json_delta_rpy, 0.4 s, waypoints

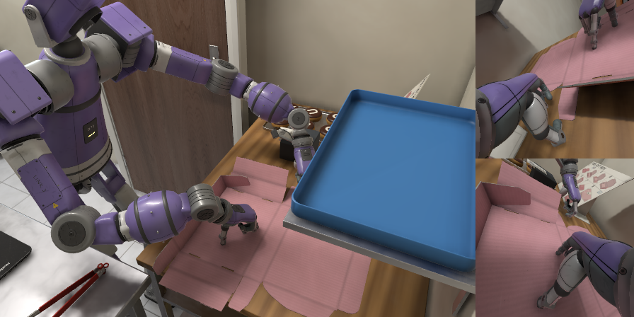R 507 29 13, 1 1 -100, 53 85 2, 66, tips 16 -10 122, 15 98 126, 6 44 74, -10 40 66. L 601 278 12, 7 -8 -99, -60 79 -10, 29, tips 16 -16 107, 16 -78 107, 6 -44 75, -10 -40 66. Base. Camera 847 -561 818, -39 68 -62, 88 47 -4

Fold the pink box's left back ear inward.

{"right": {"position": {"x": -1.6, "y": -2.9, "z": -11.9}, "rotation": {"roll": -0.6, "pitch": 0.3, "yaw": 0.2}, "grip": 0.53, "thumb": {"thumb_x": 2.0, "thumb_y": 1.6, "thumb_z": 0.6}, "index": {"index_x": 0.3, "index_y": -6.5, "index_z": 1.5}, "middle": {"middle_x": 0.0, "middle_y": 0.0, "middle_z": -0.1}, "ring": {"ring_x": -0.1, "ring_y": 0.0, "ring_z": 0.8}}, "left": {"position": {"x": 0.9, "y": -1.8, "z": -8.0}, "rotation": {"roll": 0.2, "pitch": -0.1, "yaw": 0.1}, "grip": 0.30, "thumb": {"thumb_x": -0.1, "thumb_y": -0.1, "thumb_z": 0.0}, "index": {"index_x": 0.2, "index_y": 0.4, "index_z": 0.6}, "middle": {"middle_x": 0.0, "middle_y": 0.0, "middle_z": -0.6}, "ring": {"ring_x": 0.0, "ring_y": 0.0, "ring_z": 0.8}}, "base": {"forward": 0.0, "left": -0.4, "turn_left": 0.0}}
